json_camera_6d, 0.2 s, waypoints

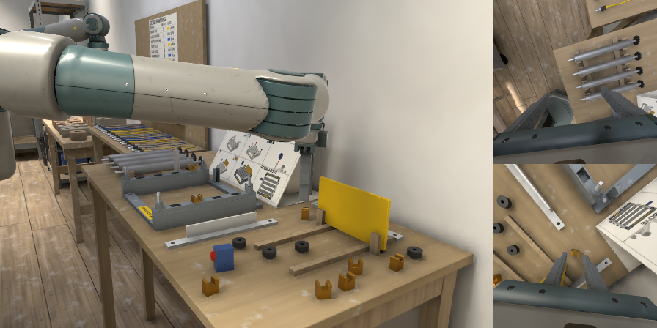R 149 73 975, -1 97 25, 28 -23 93, 40. L -498 -209 1349, 0 97 24, 91 -10 40, 128. Base. Camera 375, 1 -97 -24
{"right": {"position": [0.149, 0.073, 0.975], "rotation": [-0.960, -0.076, 0.269, 0.279, -0.233, 0.932], "gripper": 0.040}, "left": {"position": [-0.498, -0.209, 1.349], "rotation": [-0.410, -0.224, 0.884, 0.912, -0.096, 0.399], "gripper": 0.128}, "base": [0.000, 0.000, 0.000]}

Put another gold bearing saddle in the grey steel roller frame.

{"right": {"position": [0.149, 0.080, 0.977], "rotation": [-0.960, -0.074, 0.271, 0.280, -0.234, 0.931], "gripper": 0.040}, "left": {"position": [-0.498, -0.209, 1.349], "rotation": [-0.410, -0.224, 0.884, 0.912, -0.096, 0.399], "gripper": 0.128}, "base": [0.000, 0.000, 0.000]}
